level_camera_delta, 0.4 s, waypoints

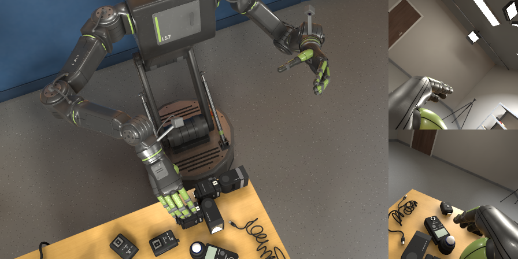R -84 1012 417, 34 94 -10, 31 -21 -93, 96, tips 15 -12 123, 21 106 124, 4 106 125, -13 107 122, -28 104 102. L 234 863 688, -71 -4 -70, -68 26 68, 96, tips 15 12 123, 21 -106 124, 4 -106 125, -13 -107 122, -28 -104 102. Camera 1178, -5 85 52, 100 6 0

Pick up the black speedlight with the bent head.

R501518494t500504501i500497501m501498500r500495500l500496502 L495503492498501497500
